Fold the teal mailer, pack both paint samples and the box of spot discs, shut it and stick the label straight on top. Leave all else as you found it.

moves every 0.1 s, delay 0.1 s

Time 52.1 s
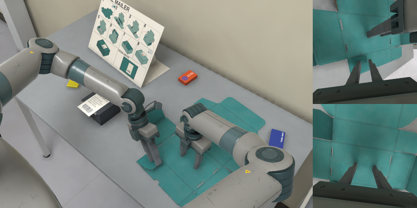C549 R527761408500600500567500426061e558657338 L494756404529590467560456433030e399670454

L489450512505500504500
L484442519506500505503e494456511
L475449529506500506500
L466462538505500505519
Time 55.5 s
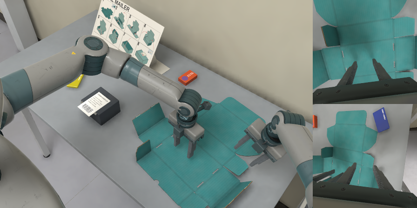C549 R571736399479595523564531430066e577647302 L520755415500600500567500426060e443658439

L499516499
R499502499 L499511499500500500500
R498517500 L498508500
R498535502e495519512
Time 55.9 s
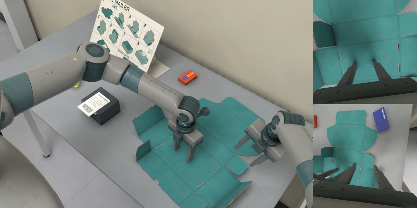C549 R571736399479595523564531429066e577647302 L520761415500600500567500426060e443663438

R498548503
R497549505
R494541507
R491531510
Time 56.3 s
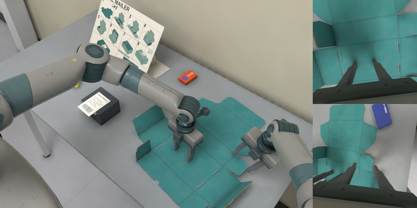C549 R571749400479595523564531429066e575654305 L520761415500600500567500426060e444663437

R488518514
R486509516
R480502521
R477499523 L498508499
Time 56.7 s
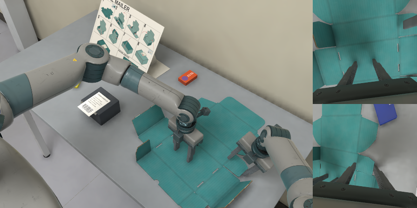C549 R569757402480595523564530429068e573659310 L520761415500600500567500426059e444663438

R501499499500500500500 L499500501
hold
hold
L499500501
